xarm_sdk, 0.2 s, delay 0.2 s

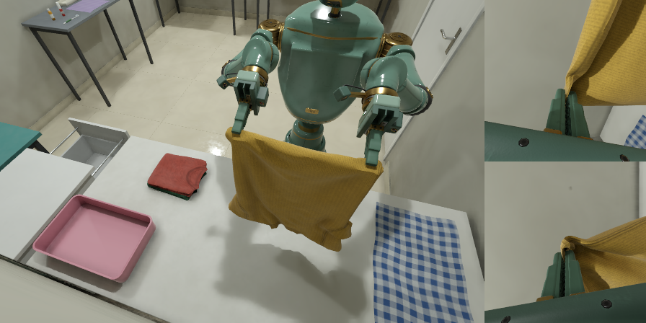R 731 -145 567, 94 2 -34, -34 0 -94, 3. L 734 141 564, 94 2 -35, -35 0 -94, 3. Base. Camera 1112 9 964, -58 -23 -78, -32 95 -3
right.set_servo_cartesian([731.4, -145.0, 567.5, -109.9, 0.4, -88.9])
right.set_gripper_position(23)
left.set_servo_cartesian([734.4, 140.5, 564.2, -110.5, 0.3, -89.1])
left.set_gripper_position(25)
base.move(0.0, 0.0, 0.0)

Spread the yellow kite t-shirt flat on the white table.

right.set_servo_cartesian([748.7, -144.9, 589.9, -109.5, 0.4, -88.9])
right.set_gripper_position(8)
left.set_servo_cartesian([751.7, 140.6, 587.7, -110.2, 0.2, -89.1])
left.set_gripper_position(20)
base.move(-0.1, 0.0, 0.0)
